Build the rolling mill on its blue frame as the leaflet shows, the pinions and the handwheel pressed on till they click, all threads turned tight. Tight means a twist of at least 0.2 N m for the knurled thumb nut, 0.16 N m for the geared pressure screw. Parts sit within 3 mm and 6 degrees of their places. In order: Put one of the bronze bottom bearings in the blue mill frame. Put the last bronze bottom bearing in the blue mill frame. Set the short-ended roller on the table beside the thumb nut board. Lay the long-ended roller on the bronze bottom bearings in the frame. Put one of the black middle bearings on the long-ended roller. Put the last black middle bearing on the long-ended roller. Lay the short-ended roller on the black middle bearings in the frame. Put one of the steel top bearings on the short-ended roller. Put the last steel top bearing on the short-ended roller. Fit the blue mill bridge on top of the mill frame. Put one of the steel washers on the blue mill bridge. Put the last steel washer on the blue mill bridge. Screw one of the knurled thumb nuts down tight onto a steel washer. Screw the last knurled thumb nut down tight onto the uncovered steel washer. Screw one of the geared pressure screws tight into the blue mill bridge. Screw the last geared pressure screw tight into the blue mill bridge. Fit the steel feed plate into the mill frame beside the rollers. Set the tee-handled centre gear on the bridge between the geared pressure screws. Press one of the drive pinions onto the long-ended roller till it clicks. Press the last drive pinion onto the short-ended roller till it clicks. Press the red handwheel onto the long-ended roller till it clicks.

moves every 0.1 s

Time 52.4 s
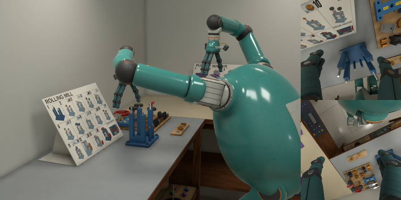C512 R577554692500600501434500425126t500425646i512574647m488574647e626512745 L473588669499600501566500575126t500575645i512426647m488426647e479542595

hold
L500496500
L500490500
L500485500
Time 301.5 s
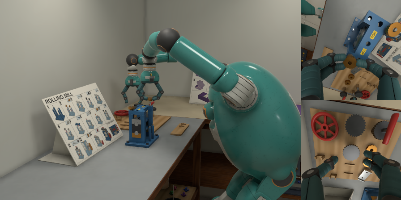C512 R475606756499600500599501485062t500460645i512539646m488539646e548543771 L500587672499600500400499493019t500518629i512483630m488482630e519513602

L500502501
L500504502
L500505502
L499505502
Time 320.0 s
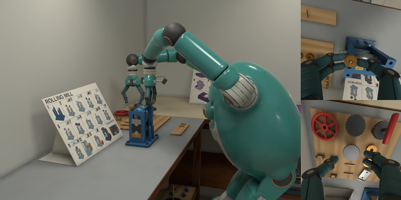C512 R475606756499600500599501485062t500460645i512539646m488539646e548543771 L499592673499600500489499401023t500521629i512481631m488481631e525507609

L500500500500479500500t500498499i500502499m500502499
Lt500492495i500507496m500506496
Lt500485491i500512493m500511494
Lt500486492m500509495
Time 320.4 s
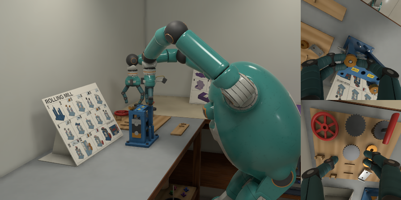C512 R475606756499600500599501485062t500460645i512539646m488539646e548543771 L499592673499600500508500400019t500519629i512482630m488484629e527506610

L501500501500513500500i500512495m500510496
L501500501500537500500t500490495i500509497m500507497
L502500501500553499500t500491496i500508497m500506498
L502501500500558499500
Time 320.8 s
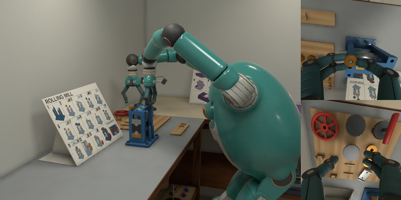C512 R475606756499600500599501485062t500460645i512539646m488539646e548543771 L499592673499600500472500404018t500519629i512482630m488484629e523509607

L502501500500559500500
L502501499499560500500i500508497
L501501499499559500500t500492496i500507497m500505498
L501501499499559500500e491512495
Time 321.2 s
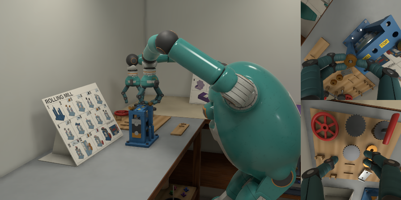C512 R475606756499600500599501485062t500460645i512539646m488539646e548543771 L500592674499600500404499471019t500519629i512482630m488484630e517515603

L501501498500560500500t500493496
L500501498500560500500i500506497m500504498
L500500498499559500500t500493497
L499500498499558500500m500504499
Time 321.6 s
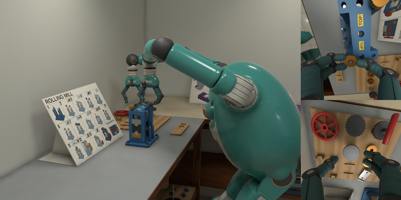C512 R475606756499600500599501485062t500460645i512539646m488539646e548543771 L500592674499600500417500556019t500519629i512482630m488484630e513521601

L499500498500558500500e493512496
L498500498500559500500
L498501498500559500500
L497501499500559500500
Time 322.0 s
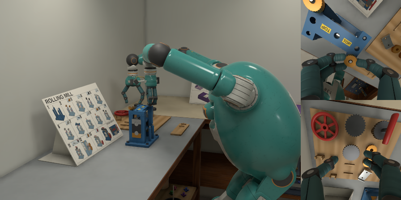C512 R475606756499600500599501485062t500460645i512539646m488539646e548543771 L500592674499600499491500600019t500519629i512482630m488484630e510527600

L497500499500559500500e495511498
L497500500501559500500
L497500500501559500500
L497500501500559500500e496511500
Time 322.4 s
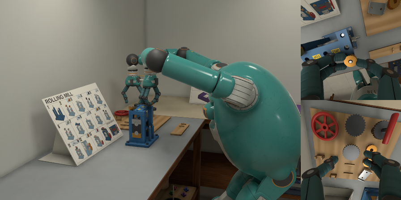C512 R475606756499600500599501485062t500460645i512539646m488539646e548543771 L500592673499600500572501570019t500519629i512482630m488484630e508533599

L497500501500559500500
L497500502501559500500t500494497i500506498
L498500502501559500500e497509501
L498500502500559500500m500503498
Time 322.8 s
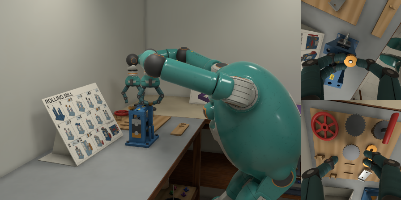C512 R475606756499600500599501485062t500460645i512539646m488539646e548543771 L500592673499600500599501489019t500519629i512482631m488484630e506537598

L499500503500559500500t500497498i500503498m500502499
L500500503500559499500t500499500i500500499m500499500
L500500502500546500500t500501500i500498500m500498500e499504503
L500500502500523500500t500502500i500497500m500497500
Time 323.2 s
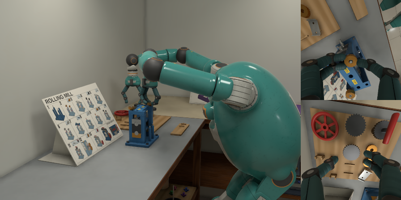C512 R475606756499600500599501485062t500460645i512539646m488539646e548543771 L500592673499600500561501421021t500521630i512481630m488483630e505540599

L500500502500494500500t500503500i500496500m500496500
L500500501500465500500i500497500
L500500500500447500500
L500500500500442500500t500501499
